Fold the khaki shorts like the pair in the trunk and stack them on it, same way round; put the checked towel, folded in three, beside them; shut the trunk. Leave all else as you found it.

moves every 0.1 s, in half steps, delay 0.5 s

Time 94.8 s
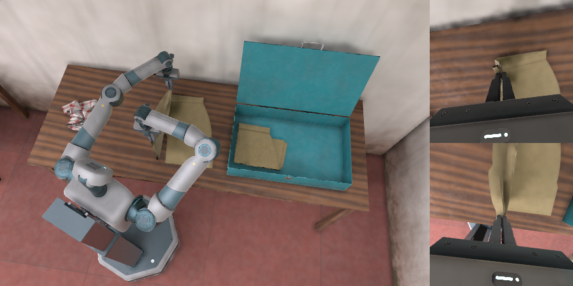C565 R424891437500600500599500485004e496826393 L438920539500600500599500485006e372859485

R494498498 L494498498 B501498500
R492498498 L492498498 B501497500
R490498498e494496502 L490498498 B502497500
R488498498 L486498498 B502496500
R486498498 L484496498 B502495500
R484498500 L482498500 B502494500
R482498498 L482498498 B503493500
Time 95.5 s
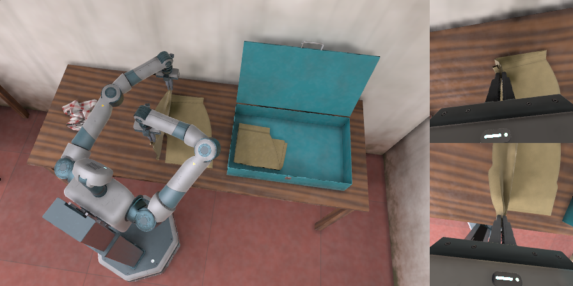C565 R424891437500600500599500485004e496825393 L438920539500600500599500485006e372859486

R480498501 L478498501 B504492500
R478498501 L476498501 B504492500
R476498501 L474498501 B504491500
R472496501 L472498501 B504490500
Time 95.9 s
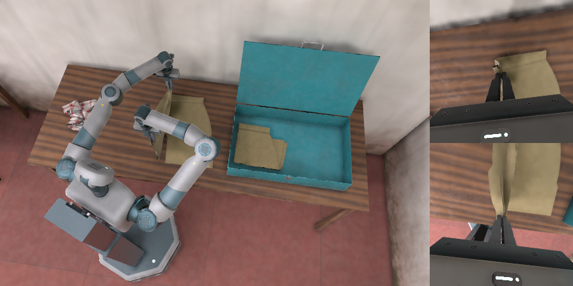C565 R424892437500600500599500485004e497824394 L438920539500600500599500485006e371859487

R470498501 L470496501 B504489500
R470498501 L470496501e476494509 B505489500
R468498501 L466498503 B505488500
R466498503 L466498503 B505488500
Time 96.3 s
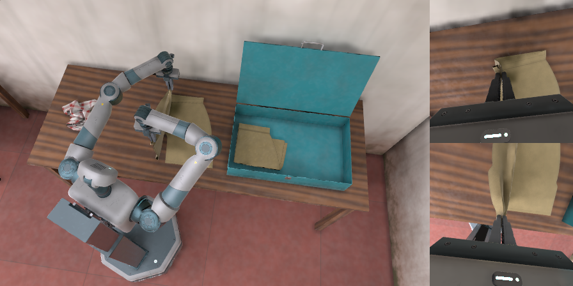C565 R424892437500600500599500485004e498824395 L439920539500600500599500485006e370858488

R464498503 L464498501 B506487500
R464498501 L464496501 B506486500
R462498501 L462498503 B506486500
R462498501 L462498503 B506486500
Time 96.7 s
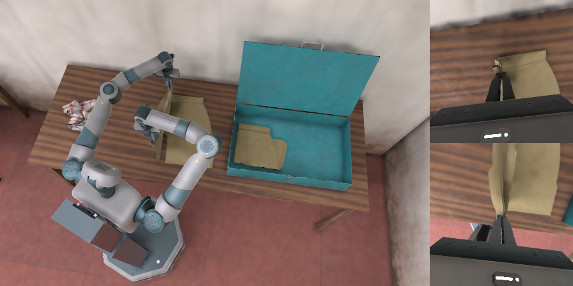C565 R424891437500600500599500485004e499822397 L439920539500600500599500485006e369857490

R458496501 L458496503 B507485500
R458498503 L458498503 B507484500
R458498503 L458498503 B507484500
R458498503 L458498503 B507484500
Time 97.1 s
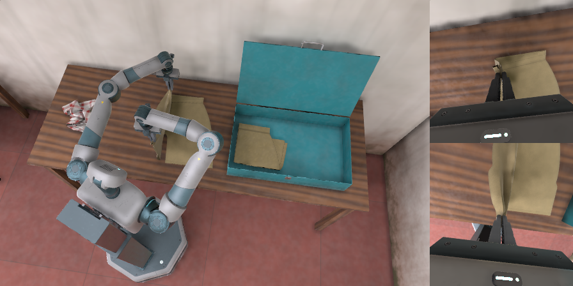C565 R424892437500600500599500485004e500821400 L439920539500600500599500485006e368857491

R456498501 L456496503 B507484500
R456498501e464494517 L454498503e464496505 B507484500
R456498501e462494515 L456498503 B507484500
R456498503 L454496503 B507483500
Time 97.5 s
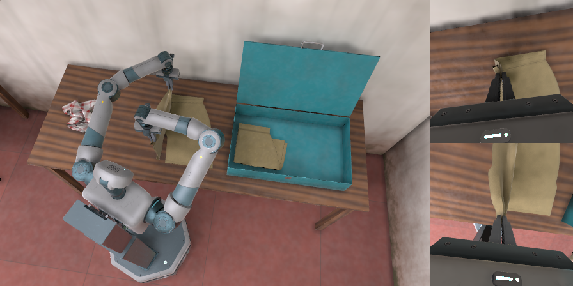C565 R424891437501600500599499485004e501820402 L439920539500600500599500485006e368856491

R456498503 L456496503 B507483499
R456498503 L454496503 B507483500
R456498503 L456498503 B507483500
R454498503 L454498503 B507483500
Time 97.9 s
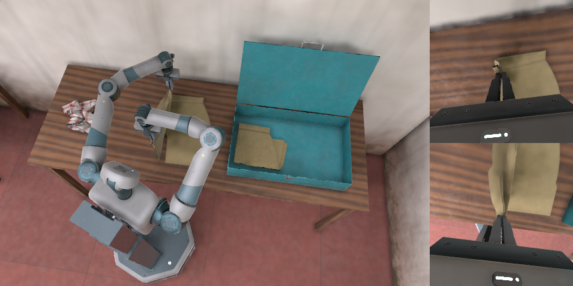C565 R424891437500600500599500485004e502819404 L439920539500600500599500485006e368856492

R456498501 L456498501 B507484500
R456498501 L456496503 B507484500
R456498503 L456496503 B507484500
R458498503 L458496503 B507484500
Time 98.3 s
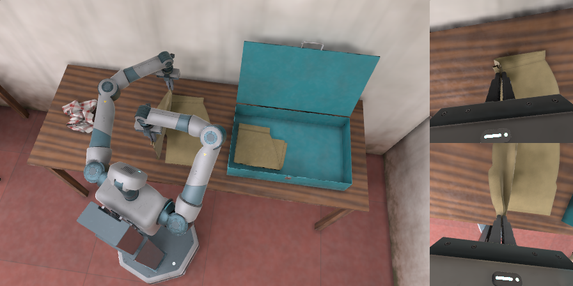C565 R424891437500600500599500485004e503818406 L439920539500600500599500485006e368856491

R460498503 L460496503e472496499 B507484500
R460498501 L460498503 B507485500
R460498501 L460498503 B506485500
R460498501 L460498501 B506486500
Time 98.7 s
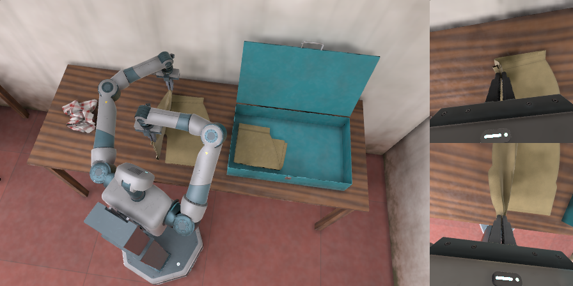C565 R424891437501600500599499485004e503818407 L439920539500600500599500485006e369856490

R462498501 L462498503 B506486500
R464496501 L464496501 B506487500
R466498501e468498507 L466498503 B505487500
R468498501 L468496501 B505488500
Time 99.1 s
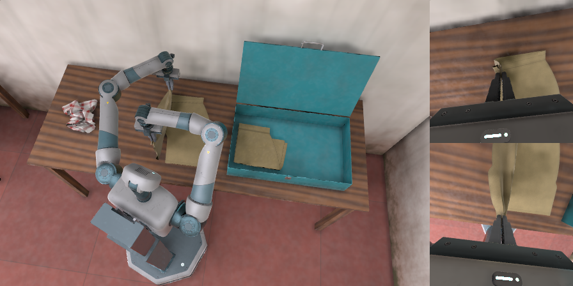C565 R425891437500600500599500485004e504818409 L439920539500600500599500485006e370855489

R468498501 L468496501 B505488500
R470498501 L470496501 B505489500
R474498501 L474498503 B504490500
R476498501 L476496503 B504491500
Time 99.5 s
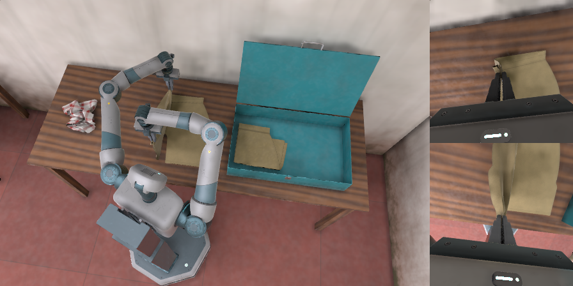C565 R424891437500600500599500485004e504818409 L439920539500600500599500485006e370856488

R476498499 L476496501 B504491500
R478498499 L478496501 B504492500
R482498498 L482498500 B503493500
R484498498 L482498500 B503494500
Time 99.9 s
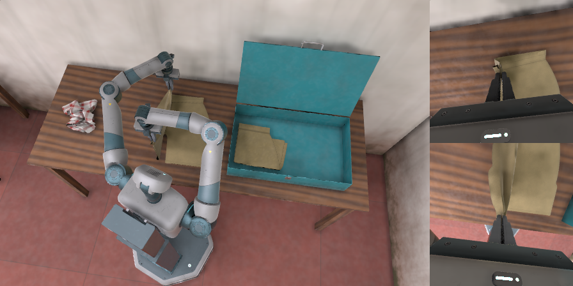C565 R424891437500600500599500485004e504818409 L439920539500600500599500485006e371856487

R484498498 L484498498 B502495500
R486496498 L488496498 B502495500
R490498498 L490496498 B501496500
R492496498 L492496498 B501497500
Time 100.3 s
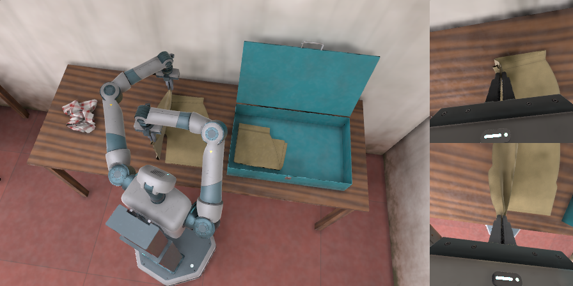C565 R424892437500600500599500485004e504818410 L439920539500600500599500485006e372856486

R496498498 B501498499
hold
hold
hold
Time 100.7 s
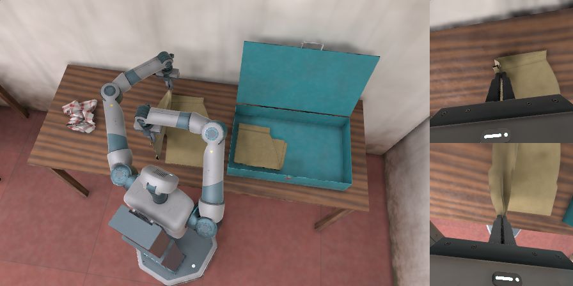C565 R424891437500600500599500485004e504818410 L439920539500600500599500485006e372857485

hold
hold
hold
hold
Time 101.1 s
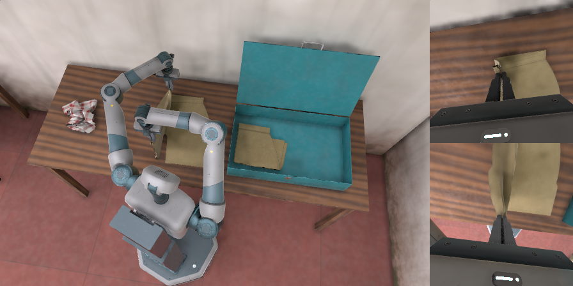C565 R424891437500600500599500485004e504818410 L439920539500600500599500485006e373857485

hold
hold
hold
hold
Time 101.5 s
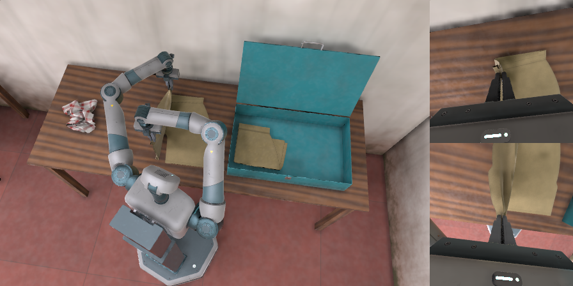C565 R424891437500600500599500485004e504818410 L439920539500600500599500485006e373857485

hold
hold
hold
hold
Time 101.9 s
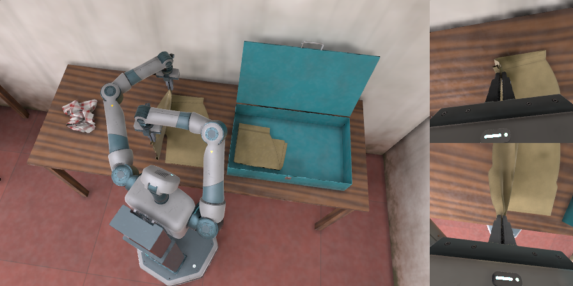C565 R424891437500600500599500485004e504818410 L439920539500600500599500485006e373857485

hold
hold
hold
R516500496500500502500 L506496498500500502500
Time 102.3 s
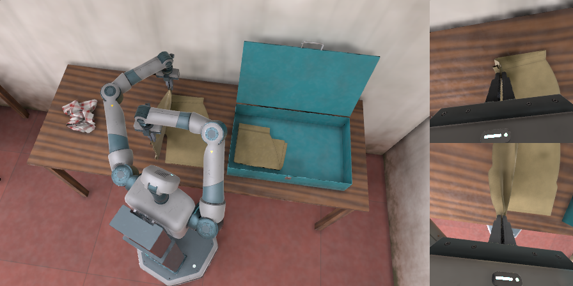C565 R424891437500600500599500485004e504818410 L439920539500600500599500485006e373857485

R530504493500500504500 L514494498502500506500
R548506491502500506500 L524494495502500510500
R558506488502500508500 L530496493502500512500
R566506486502500508500 L534498493502500512500
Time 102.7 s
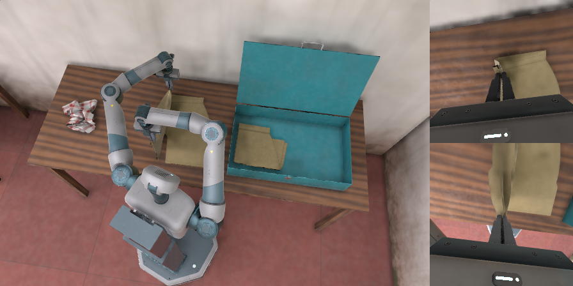C565 R424891437500600500599500485004e504818410 L439920539500600500599500485006e373857485

R570508486500500508500 L534502493502500514500
R574512484500500508500 L536506493504500514500
R578518484500500508500e596520483 L538508491504500516500
R582522484500500510500e599524479 L542510491504500516500
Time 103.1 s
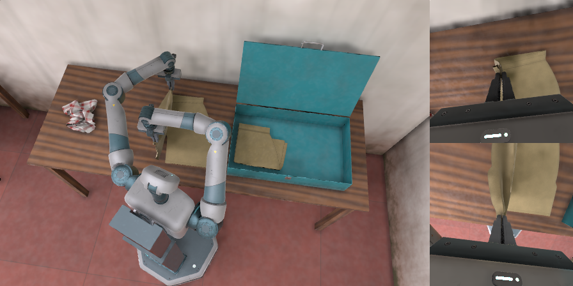C565 R430893437497600501599503485004e512819409 L442919539496600500599504485006e377856486

R584528482500500510500 L542512489502500518500
R584534482500500510500 L542514491502500518500
R584542482500500510500 L542518491504500518500
R580546484500500512500 L542520491504500518500
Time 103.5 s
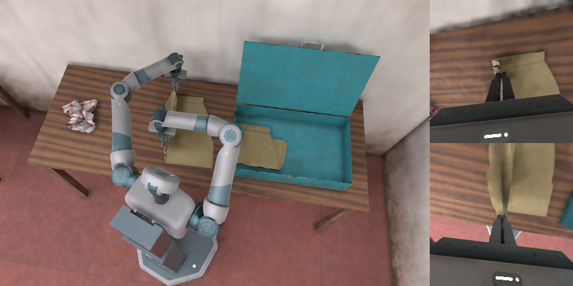C565 R442895435492600502599508485004e527821407 L447921538488599502598512485006e386855487

R578552484500500512500 L540524491504500518500
R576556484502500512500 L540526491504500518500
R574562484502500510500 L538528491504500518500
R568564484502500512500 L536530491504500518500
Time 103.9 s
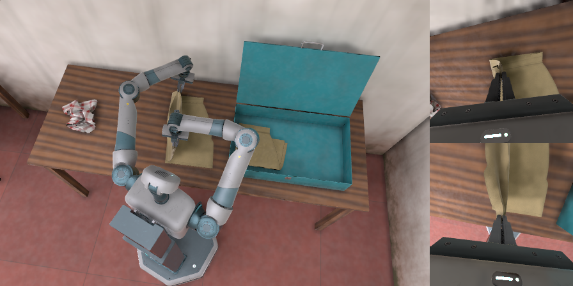C565 R455900433487599502598514485004e544826403 L454923537478598503596522486006e398856487

R562568486500500512500e579568464 L532532493505500520500
R554570489500500512500 L528534493504502518500e584524488
R550572489500500510500 L526532493502502518500
R542572489502500510500 L522534493502502518500
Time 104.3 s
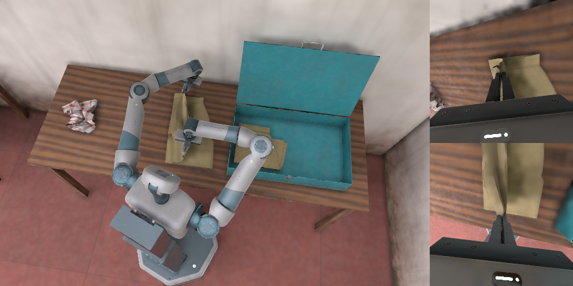C565 R468910431480598503597521485004e560836398 L461928536468595505594532486006e410858487

R536570491502500510500 L520534495504500516500
R530568491502500510500 L518532496504500516500
R526566493500500508500 L514532496504500514500
R520564493500500508500 L510530496502500514500
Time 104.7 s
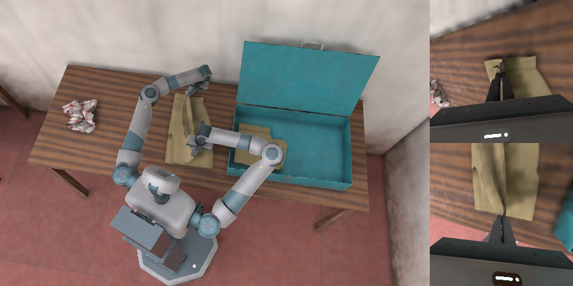C565 R478921430473596504595527486004e573847393 L466934535458591506590542487006e422862485

R516558496500500508500 L508528496502500512500
R512552496502500506500 L506524496502500512500
R508544496502500506500 L504520498502502510500
R504530496 L502514498
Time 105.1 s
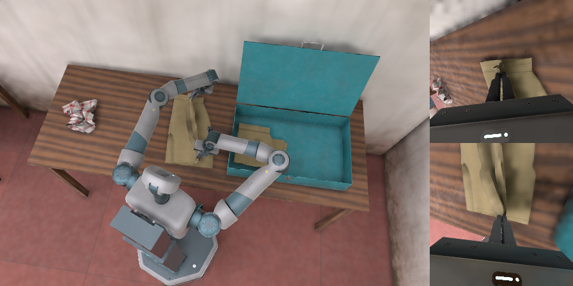C565 R483933429468595505593533486004e580858388 L469940535450586507586550487006e432867483

hold
hold
L498498498502500500500
hold
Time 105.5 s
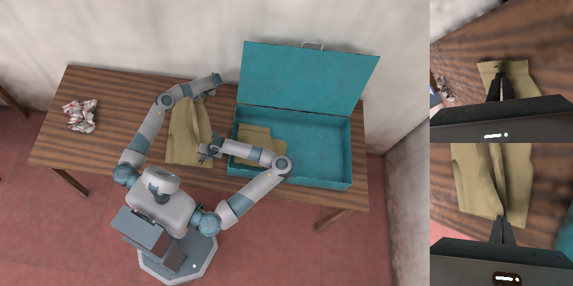C565 R486942428464593506592536486004e584866386 L471944534444583507582556488006e439872481

hold
hold
R500504498498500496500 L498504498500500498500
R500508498498500490500e488488516 L500508498
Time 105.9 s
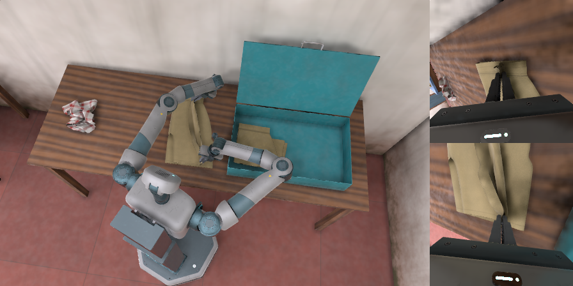C565 R486945428463593506592537486004e585868385 L471945534443582508581557488006e440873480

R502512498498500486500e483484522 L500510498500500496500
R502510498498500484510e477478527 L500508498500500494503
R504508496498500484505 L502506496498500490500
R506504496498500482508 L504502496498500484507
R508500498498500482500 L508498496498500482500
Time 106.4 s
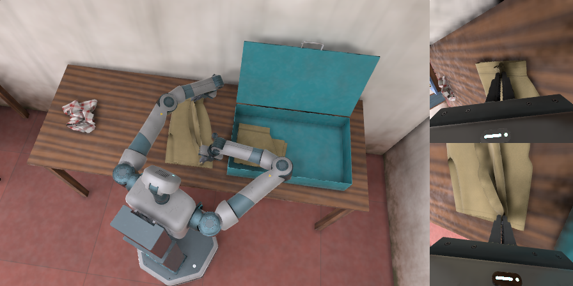C565 R486945428465593505592536486004e584868386 L471946534444582508582557488006e440873480

R510500498498500482513 L510494496497500480508
R510498498498500482500 L510492496497500480500
R514498496498500482507 L514492496497500480507
R514498496498500482500 L514492496497500480500
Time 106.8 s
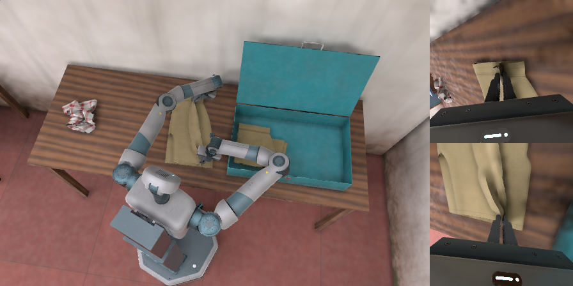C565 R487947428473596504595527486010e580864390 L472947534448585507584553488015e438873482

R516498496498500482500 L516494494495500480500
R518498496498500486500 L518494494495500480500
R520498495498500490500 L524496493498500482500
R526500493498500494500 L530498493498500484500e502498498
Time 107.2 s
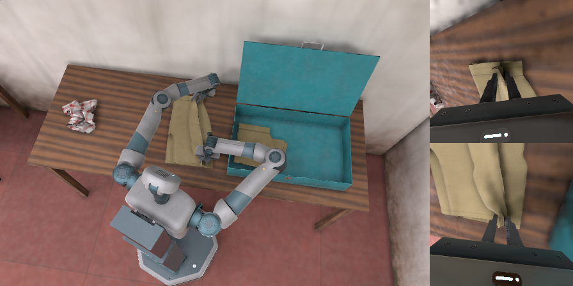C565 R489947428483599503597517486030e576860394 L474947534458590506589543487030e431871484

R532500493498500494500 L536498491498500486500
R540498491500500494500 L542498491498500486500
R542498491500500494500 L546498489498500484500
R542496491500500494500 L546498491498500484500
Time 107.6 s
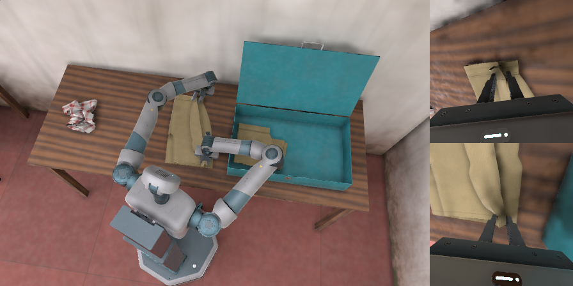C565 R492947427492600502599508485030e573857396 L477946534468595505594532486030e427870485

R542498491 L546498491498500484500
R538496493500500494500 L542498491498500484500
R536498493 L538498491498500484500
R528496493500500494500 L530498491498500484500
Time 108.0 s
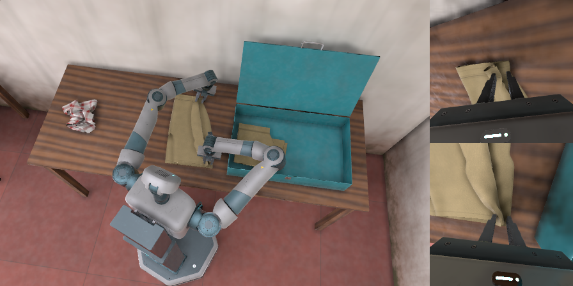C565 R498947426495600501599505485030e576856393 L483946533476597503596524486030e428869485

R520496493498500494504 L522496493500500484504
R510490498 L512492494500500488500
R504484500500500498504e496484498 L504484494500500490504
R500470502e494478496 L500472492498500492500
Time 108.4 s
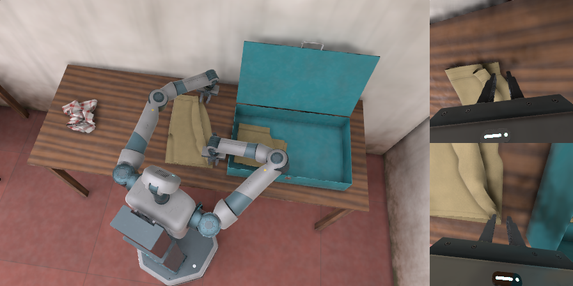C565 R504947426498600501599503485030e579855389 L491946531484599502598516486030e429870485

R498458504500500500504 L498460490498500494504
R496442506 L498448484500500494500
R496432508500500500504 L496438482500500494504
R492422510 L493430480500500494500e480462501
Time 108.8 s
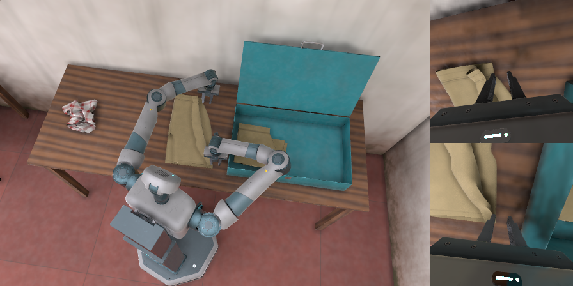C565 R507946425500600500599500485038e579854388 L494945531492600501599508485038e426870485

R488414512500500500504 L491422480498500494504e478458497
R484408514 L489418478498500494500
R482410514 L487418478498500494500
R486434508 L490440482
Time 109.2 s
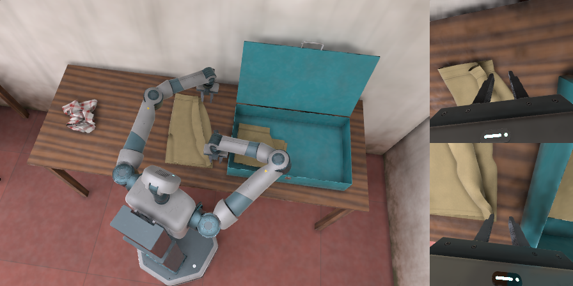C565 R507938426500600500599500485046e579849387 L494938529495600501599505485046e422866486

hold
hold
hold
hold
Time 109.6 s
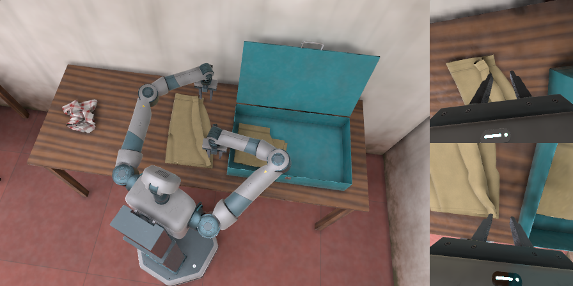C565 R505923429500600500599500485050e576841385 L492925526499600500599501485050e417859486

hold
hold
hold
hold
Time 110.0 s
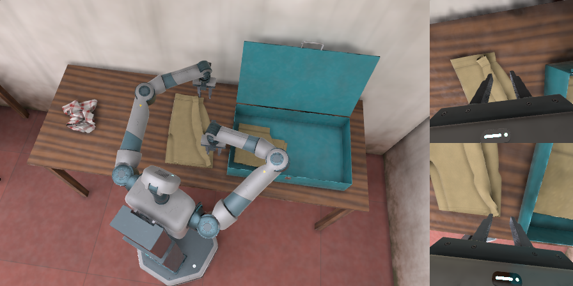C565 R504919429500600500599500485050e575838385 L492922525500600500599500485050e415857486

hold
R498500504500494500503 L494500494502506498504
R496502510500488500507 L490502488502512496508
R494504516500480500500 L484502484504516496500
R494506518500476500503 L480504483504520494504
R497508520502474500500 L477504481504522494500
R497508522502472500503 L475506477504524494504
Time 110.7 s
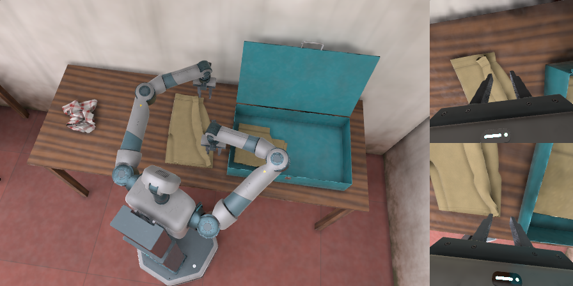C565 R504919430500600500599500486053e575838385 L491922525500600500599500485052e415857486

R497508524500470498500e491514520 L475506475504526494500
R497508526500468498504e489514522 L473506475504528494503
R497508528500466498500e489516522 L471508473506530492500
R495510528502464500503e491522522 L471508473506530492504
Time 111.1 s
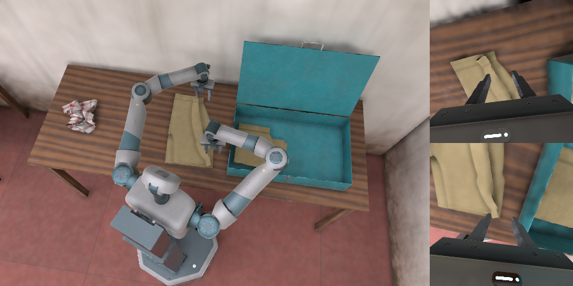C565 R503920433500600500600500498060e574841388 L489923522503600502597498474062e408857487

R495510530502462500500 L469508471506532492500
R495512530500460500504 L469508469506532492504
R495512532500460500500 L467508469506534492500e442510500
R495512532500460500503 L467510467506536492504e440510498
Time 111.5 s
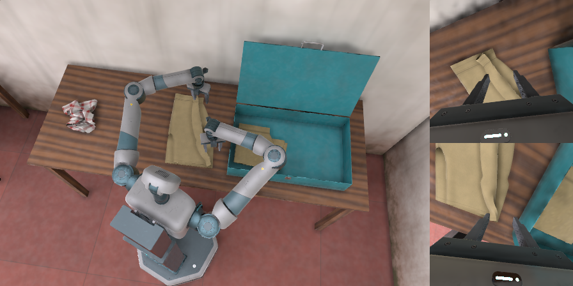C565 R502922437500600500599500516067e572843391 L484924519507600504591495459069e399858488

R495512532502458500500 L467508467506536492500
R495510532502458500503 L467510465506536492504
R495510534502456500500 L467510465506536492500
R495512534500456500504 L467510465506536490504
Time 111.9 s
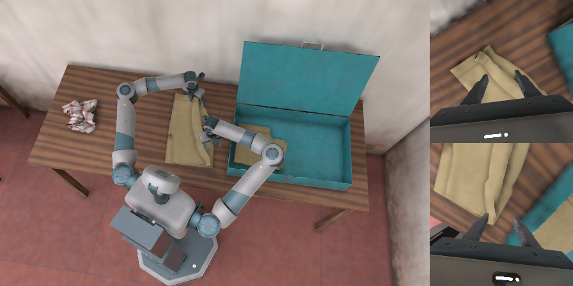C565 R501924443500600500593500538074e571847394 L479926514513599506582493443077e388860488

R495512536500456500500 L465508465506538490500
R495512534500458500503 L465508465506538490504
R497512534502458500500e481516523 L465508465506538492500
R497512534502458500503e483516520 L467510465506536492504
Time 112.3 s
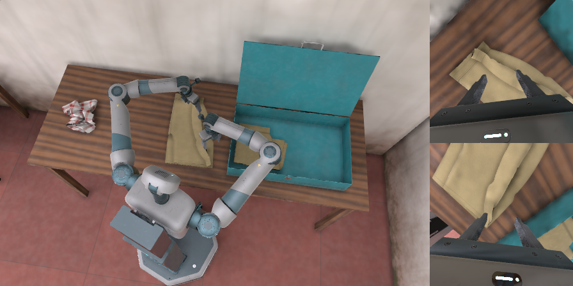C565 R500926448500600500581500559080e569850398 L474928509519598507568492427085e377862487

R497512534502458500500 L467508465506536492500
R495512532502458500504 L467508465506536492503
R495510532502458500500 L467508465506534492500
R495510532502460500503 L467508465506534492505
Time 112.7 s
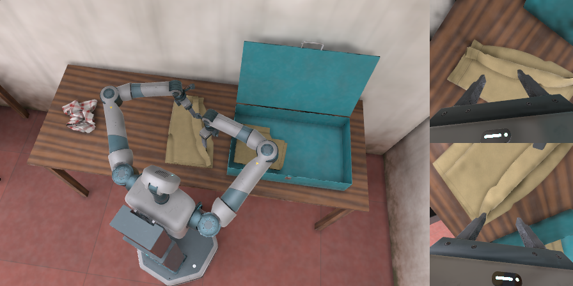C565 R499928454500600499564501577087e566854402 L468930503526596506550491414093e367866486

R497510530500462500500 L469508467506534492500
R497510530500462498503 L471506469506532492504
R497510528500464498500 L471508471506530492500e455510481
R497508528502464500504 L471508469504530492504e457512481
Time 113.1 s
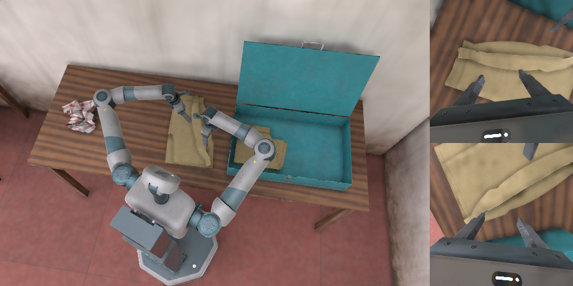C565 R499931460500600500543500590094e563857405 L463931498531595503531493405100e358869483

R497508526502468500500 L473506471504528492500
R497508524502470500503 L475506473504528494503
R497508522502472500500 L477506475504524494500
R497506520502474500503 L479504477504524494504
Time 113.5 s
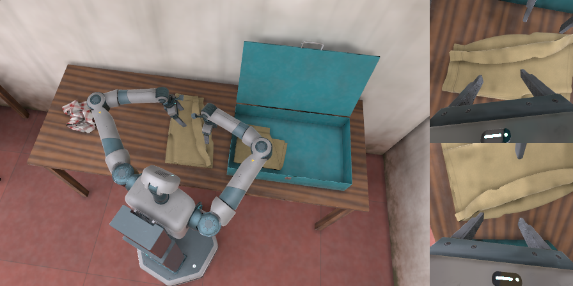C565 R498932466500600499522501597100e560860408 L458933493536593500513495401109e349872480

R498506518500476500500 L481504478504520496500
R498504514500478500500 L483502480504518496500
R498502510 L488502484
hold
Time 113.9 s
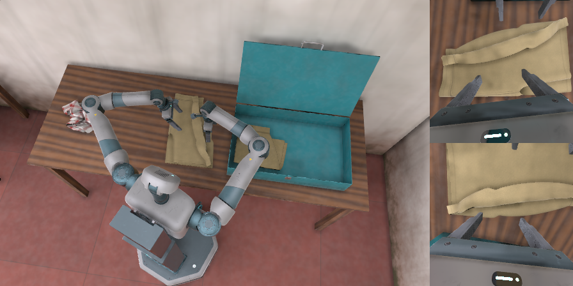C565 R497934470500600500504500600107e558863410 L453934489540592497497498400116e343874477

L498498494500502500500
hold
L502498498
hold
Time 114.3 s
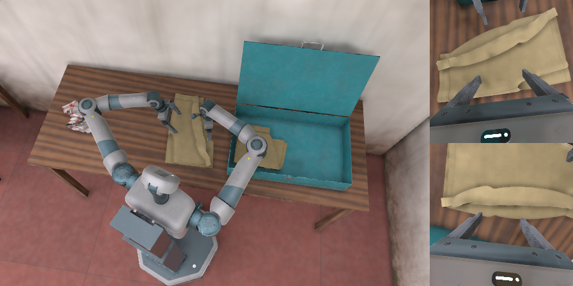C565 R497935473500600500492500600110e556864412 L450935486542591494486500401120e339875474

hold
hold
R502498496
R504498496
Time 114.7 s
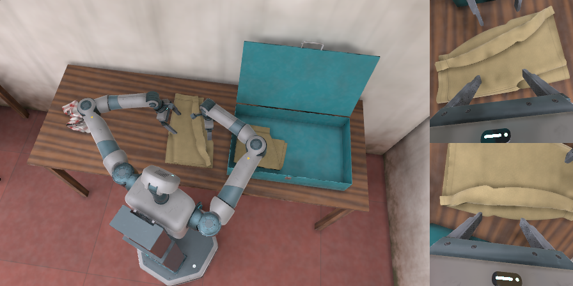C565 R496935474500600500491500600110e556864412 L450935486542591494485500401120e338875474

hold
hold
R500498498
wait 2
R500506498 L500504498
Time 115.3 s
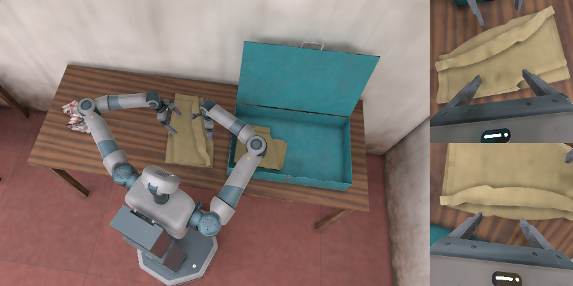C565 R497935474500600500491500600110e556864412 L450935486542591494485500401120e339875474

R500514496e498506502 L502512496
R500524496e500512502 L502520496
R500530498e498516504 L504524496
R502534498e500522504 L502526498
R502536498e500526504 L502530498
R502538498e498522504 L504532498
